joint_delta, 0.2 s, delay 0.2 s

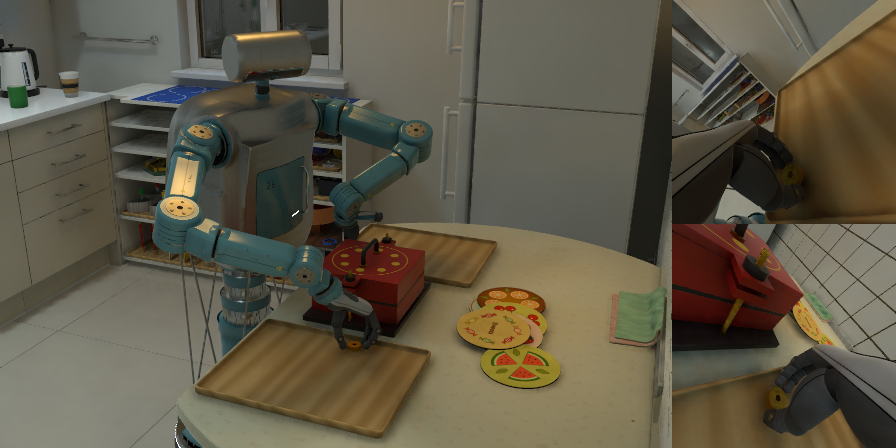R joints 73 57 -83 89 87 -39 -20, 554 -269 785, 0 0 -100, 69 72 0, 34, tips 15 22 124, 24 71 125, 6 72 125. L joints 91 17 -116 120 97 -93 -130, 268 146 785, 0 0 -100, 59 -81 0, 34, tips 15 -23 124, 24 -71 125, 6 -72 125. Torso joints 246. Base. Camera 1369 -1509 1614, -53 77 -35, 82 57 -1

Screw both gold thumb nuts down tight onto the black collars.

R496497500495499504497499t500503500i500498500m500498500 L495499497495494502499499t500498500i500502500m500502500 B500500500
